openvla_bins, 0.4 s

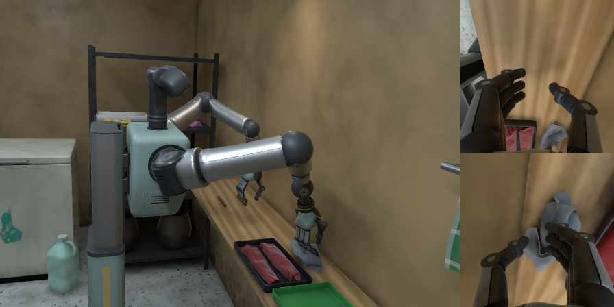R 304 328 1426, 24 90 35, -81 39 -45, 27, tips 0 -23 145, 23 22 147, 0 21 146, -23 22 146. L 89 195 1736, -5 97 22, 95 -2 30, 40, tips 0 29 145, 23 -28 146, 0 -29 147, -23 -28 147. Base. Camera 691, 6 -97 -23

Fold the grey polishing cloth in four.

134 132 135 143 113 118 54 128 128 128 128 128 128 128 128 128 128 127 128 128 128 128 128 128 128 81 128 128 128 128 128 128 128 128 128 128 128 127 128 128 128
